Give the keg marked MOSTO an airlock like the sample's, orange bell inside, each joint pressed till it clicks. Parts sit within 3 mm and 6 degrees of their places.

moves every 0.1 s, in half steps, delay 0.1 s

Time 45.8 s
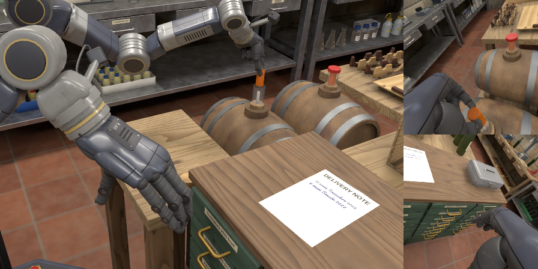C532 R488599357500600500598500479096t515488623i521606624m504606625r487607622l472604602e407596333 L554633547530595491472500404010t515472624i515439626m507455563r490458556l478458551e458616531

L498536501
L498530501e493508503
L498522501
L496514502
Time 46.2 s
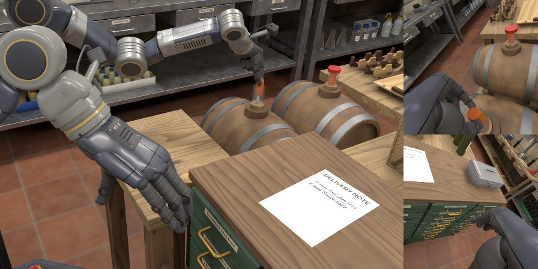C532 R488599357500600500598500479096t515488623i521606624m504606625r487607622l472604602e407596333 L554640547530595491472499404010t515472624i515439626m507455563r490458556l478458551e457618531

L496508500
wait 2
L498498501
hold
Lt501490498i501510497r500499500
Lt500497499i500503499
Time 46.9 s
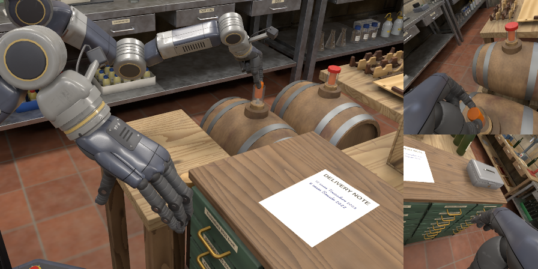C532 R488599357500600500598500479096t515488623i521606624m504606625r487607622l472604602e407596333 L554641547530595491472499404010t515473624i515439626m507455563r490458556l478458551e456619531

L498500501t500501500i500499500r500501500
Lt500502500i500498500r500501500
L497496499t500503500i499496500
L498490501t500504500i499495500
L498480501t500511500i499484500m500501505r500500503l500501504
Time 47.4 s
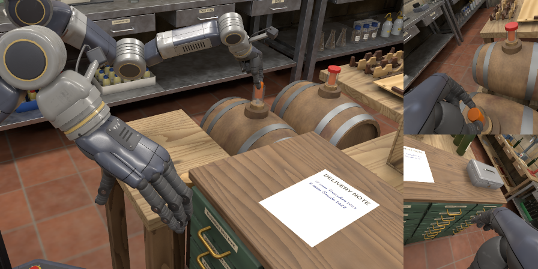C532 R488599357500600500598500479096t515488623i521606624m504606625r487607622l472604602e407596333 L554641547530595491472499404015t515476624i515437626m507455563r490458556l478458551e456619531

L497472499t500518500i500479500m500501504r500501503l500501503
L497470499t500514500m500501508r500501507l501502506
L498480501t500507500m500500506l500500503
L498492501m500500506l500500503
